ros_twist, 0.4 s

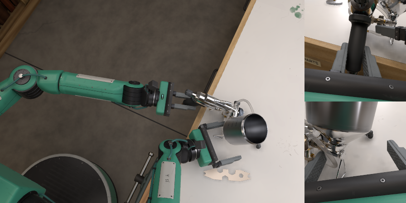R 548 -631 940, 63 -72 -29, -72 -68 10, 110. L 619 -471 932, 30 -95 -11, -95 -29 -9, 25. Camera 296 -565 1926, 26 21 -94, 44 -89 -8

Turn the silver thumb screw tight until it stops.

right_twist: {linear: {x: 0.001, y: -0.013, z: -0.003}, angular: {x: 0.00, y: 0.00, z: 0.00}}
right_gripper: {position: 0.110}
left_twist: {linear: {x: 0.000, y: 0.000, z: 0.000}, angular: {x: 0.00, y: 0.00, z: 0.00}}
left_gripper: {position: 0.000}
